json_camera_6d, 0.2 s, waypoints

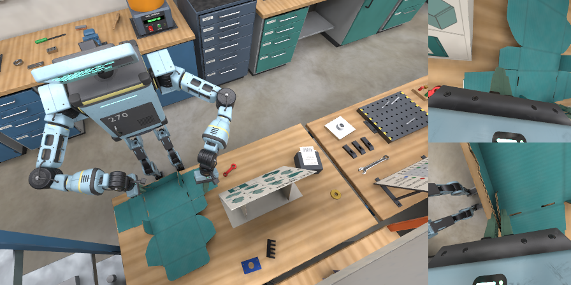R -386 255 1129, 26 40 88, 33 82 -47, 7. L -44 242 1065, -6 83 56, -95 13 -29, 0. Base. Camera 1151, -4 -49 -87
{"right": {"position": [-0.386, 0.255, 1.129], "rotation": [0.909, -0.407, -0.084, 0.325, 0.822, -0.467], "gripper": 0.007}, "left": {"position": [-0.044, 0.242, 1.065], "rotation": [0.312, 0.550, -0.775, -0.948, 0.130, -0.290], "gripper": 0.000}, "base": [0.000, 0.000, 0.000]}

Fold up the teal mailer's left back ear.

{"right": {"position": [-0.387, 0.255, 1.128], "rotation": [0.902, -0.418, -0.107, 0.326, 0.823, -0.466], "gripper": 0.000}, "left": {"position": [-0.024, 0.261, 1.072], "rotation": [0.430, 0.471, -0.771, -0.903, 0.204, -0.379], "gripper": 0.000}, "base": [0.000, 0.000, 0.000]}
